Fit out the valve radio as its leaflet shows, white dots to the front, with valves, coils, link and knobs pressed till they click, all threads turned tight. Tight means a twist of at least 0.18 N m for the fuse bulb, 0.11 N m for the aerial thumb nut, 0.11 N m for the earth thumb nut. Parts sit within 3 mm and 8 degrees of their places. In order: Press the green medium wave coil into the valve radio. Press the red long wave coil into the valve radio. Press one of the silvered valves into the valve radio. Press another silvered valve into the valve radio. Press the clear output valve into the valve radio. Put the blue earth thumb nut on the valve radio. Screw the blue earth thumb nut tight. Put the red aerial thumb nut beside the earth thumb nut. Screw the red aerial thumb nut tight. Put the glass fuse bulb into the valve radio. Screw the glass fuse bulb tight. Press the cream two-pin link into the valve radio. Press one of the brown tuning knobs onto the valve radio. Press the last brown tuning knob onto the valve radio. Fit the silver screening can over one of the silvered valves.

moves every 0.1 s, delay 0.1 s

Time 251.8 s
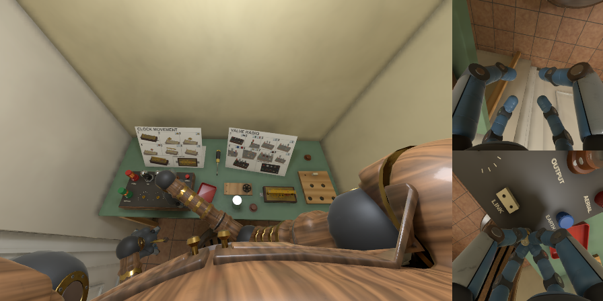C557 R440721311500600500597500524009t500485679i509507675m497513678r485507678e526672257 L398741259482598512578522442059t500540679i539500679m500461679r461500679e459649161

Rt500501499i502496501m504499499r500502499
Rt500500499i502496501m504500499r499502500
Rt500499499i501496499m504500498r499501499
Rt500498499i501496499m503500498r498500499
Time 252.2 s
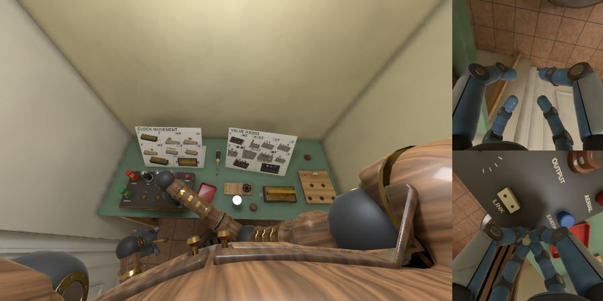C557 R439721310501600500597500523013t500483679i514503678m501516679r484509678e526672257 L398741260482598512578522442059t500540679i539500679m500461679r461500679e459649162

Rt500493500i508496500m501506499r492496500
Rt500488500i516497501m499515500r486494501
Rt500489501i518499502m497517501r488493502
Ri511501501m498510501r492495501
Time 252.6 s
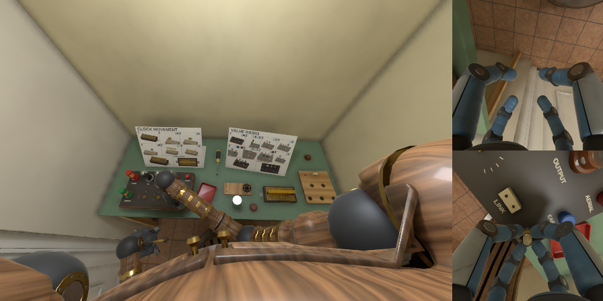C557 R439721310500600500597500523030t500474678i524499677m502524677r475505678e526672257 L398741260482598512578522442059t500540679i539500679m500461679r461500679e459649162

Rt500497500i504501501r497497501
Rm499500501
R501496499t500499500r499499500
R501488499
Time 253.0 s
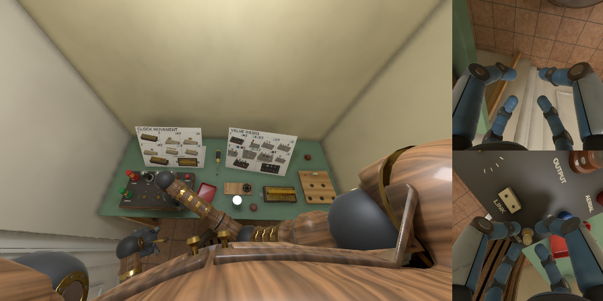C557 R439721310500600500597500523042t500470679i531500679m500531679r470501679e526672257 L398741260482598512578522442059t500540679i539500679m500461679r461500679e459649162

R506480501
R517474506
R522476508
R514487505
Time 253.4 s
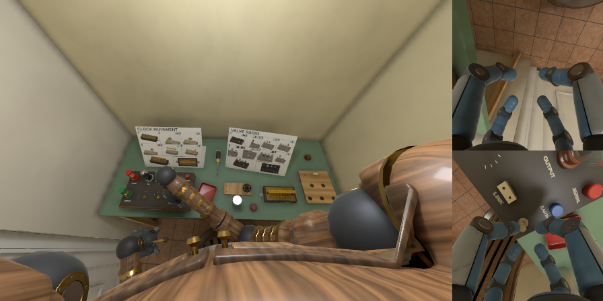C557 R444712312500600500597500524042t500469679i531500679m500531679r469500679e527672258 L399741260482598512578522442059t500540679i539500679m500461679r461500679e459649162

hold
hold
R501500499500500500500
hold
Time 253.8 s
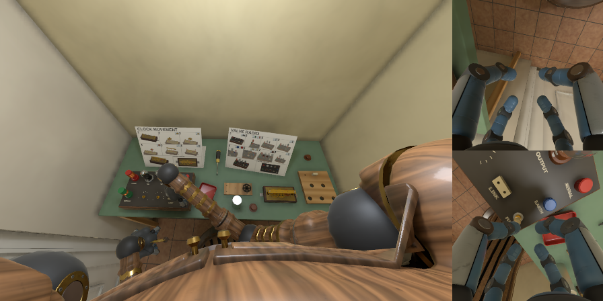C557 R445710313500600500597500524042t500469679i531500679m500531679r469500679e528672258 L398741260482598512578522442059t500540679i539500679m500461679r461500679e459649162

hold
hold
R502500501
R503500504
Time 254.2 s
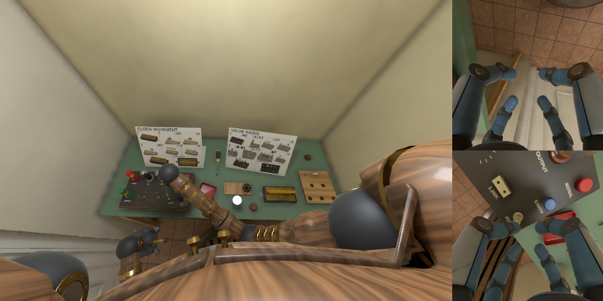C557 R446710313500600500597500523042t500469679i531500679m500531679r469500679e528673258 L398741260482598512578522442059t500540679i539500679m500461679r461500679e459649162

R506500507
R509501511501501501500
R512501514
R515501517502501501500
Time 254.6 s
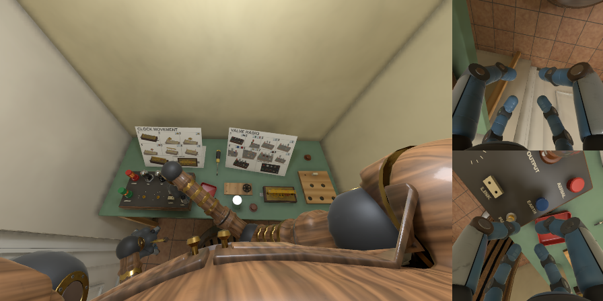C557 R449711317499600501597500523042t500469679i531500679m500531679r469500679e529673259 L398741260482598512578522442059t500540679i539500679m500461679r461500679e459649162

R517502519e512503508
R520502522502501501500
R524502524502502501500
R526503525502501501500
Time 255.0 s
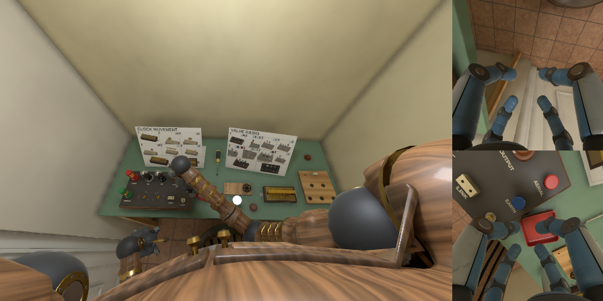C557 R456711326498600503598501521042t500469679i531500679m500531679r469500679e534674262 L398741260482598512578522442059t500540679i539500679m500461679r461500679e459649162

R529503526503501501500
R532502527503502501500
R536503528503502500500
R538503528503502500500
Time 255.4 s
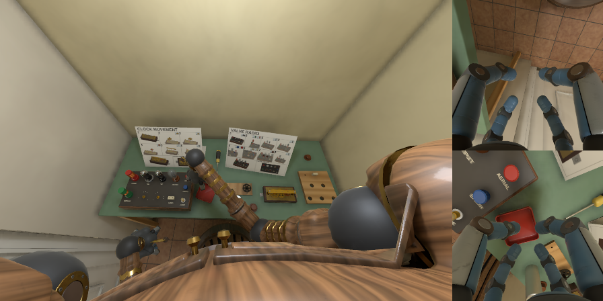C557 R469713338497600507598502519042t500469679i531500679m500531679r469500679e540675264 L398741260482598512578522442059t500540679i539500679m500461679r461500679e459649162

R541502526504502501500
R544502525504502501500
R546502523503501500500
R547502521503501500500
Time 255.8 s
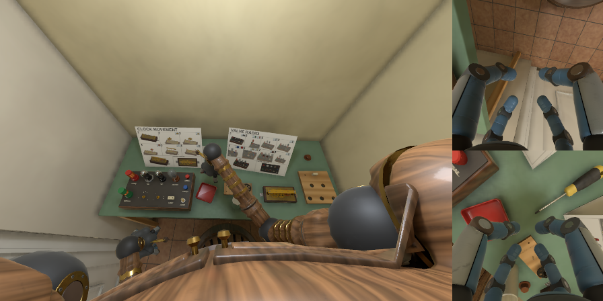C557 R487714350496599512599502516042t500469679i531500679m500531679r469500679e550677265 L398741260482598512578522442059t500540679i539500679m500461679r461500679e459649162

R549501519504502500500e524501495
R550501517504502499500e523501492
R558501517504502499500e525500489
R559501513504502499500e526500487
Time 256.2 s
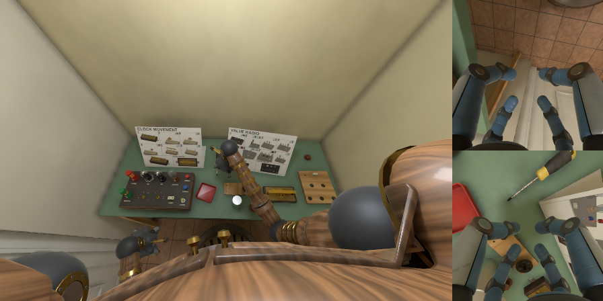C557 R507715359497599516599500514042t500469679i531500679m500531679r469500679e560677264 L398741260482598512578522442059t500540679i539500679m500461679r461500679e459649161

R553500508504502499500e523499486
R550500504503502499500e520499485
R549500502503502498500e518498484
R547500500503501498500e517498483
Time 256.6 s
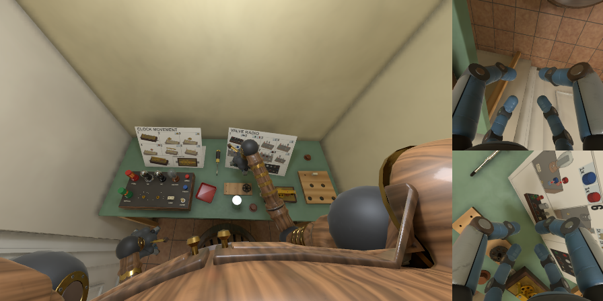C557 R530715363499598521599499512042t500469679i531500679m500531679r469500679e570677257 L398740260482598512578522442059t500540679i539500679m500461679r461500679e458649162

R546499497503501498500e516497482
R544498494502502498500e514497481
R542498493502502498500e512497481
R539499492502501498500e510497480
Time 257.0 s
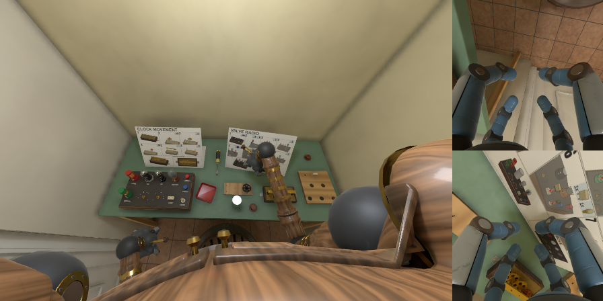C557 R550715362502597525599496509042t500469679i531500679m500531679r469500679e577676249 L398740260482598512578522442059t500540679i539500679m500461679r461500679e458649162

R536498490502501498500e508496480
R533498489502501498500e506496480
R530498488501501498500e505496481
R528498489501501499500e504496483
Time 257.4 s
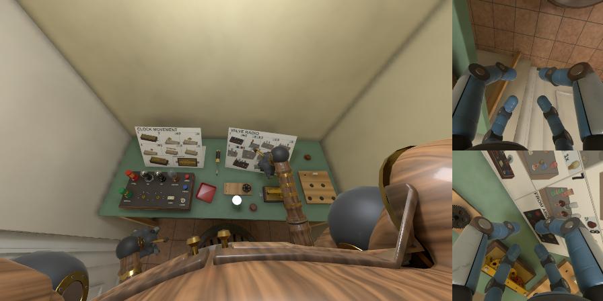C557 R566714357504596527599493508042t500469679i531500679m500531679r469500679e580674241 L398740260482598512578522442059t500540679i539500679m500461679r461500679e458649162

R525498489501501499500e503496483
R522498489501501498500e502497484
R519498490501501498500e501497486
R516499491501501499500e500497488
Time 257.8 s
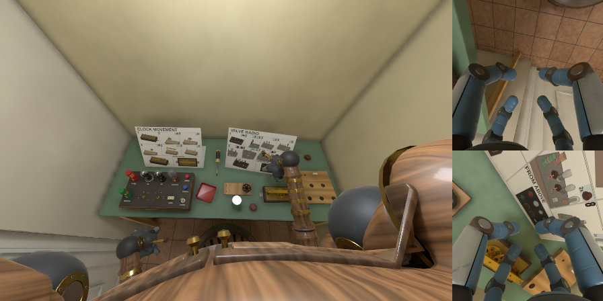C557 R577713353506596529599491507042t500469679i531500679m500531679r469500679e582672233 L398741260482598512578522442059t500540679i539500679m500461679r461500679e458649162

R514499491e500498489
R511498492e500498491
R508498494500501499500e499498493
R506499496e499499495
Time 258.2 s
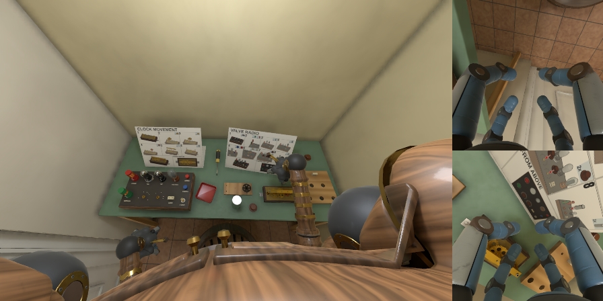C557 R582713350507595530599491506042t500469679i531500679m500531679r469500679e582671228 L398740260482598512578522442059t500540679i539500679m500461679r461500679e458649162

R503500497
R501500499
hold
hold
hold
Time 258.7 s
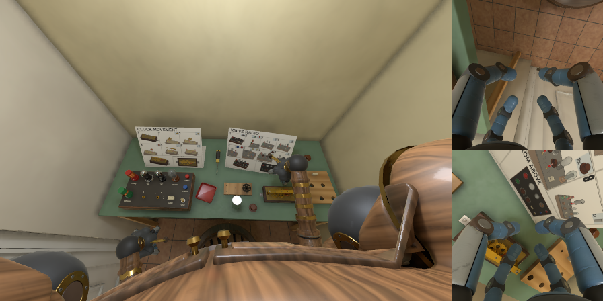C557 R584713349508595529599490505042t500469679i531500679m500531679r469500679e582671227 L398741260482598512578522442059t500540679i539500679m500461679r461500679e458649162

hold
hold
R498500500
hold
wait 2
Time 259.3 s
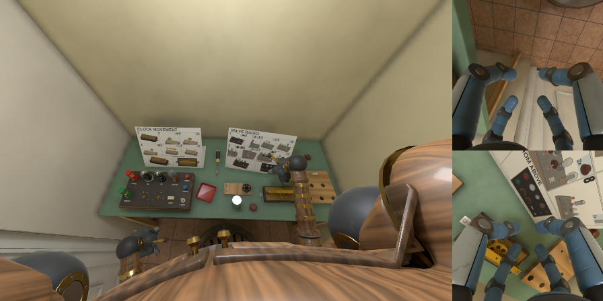C557 R583713349508595529599490505042t500469679i531500679m500531679r469500679e582671227 L398741260482598512578522442059t500540679i539500679m500461679r461500679e458649162

R525501502500501498500
R550502506500502497500
R559502508498503498500
R558501509496503498500e491508529
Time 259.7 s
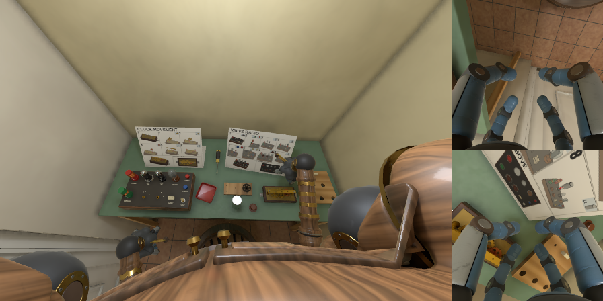C557 R597714351511595529599488503042t500469679i531500679m500531679r469500679e581672229 L398741260482598512578522442059t500540679i539500679m500461679r461500679e458649162

R552501508494502499500e489509538
R546500508493502500500
R541500507493502501500
R534501505493501502500
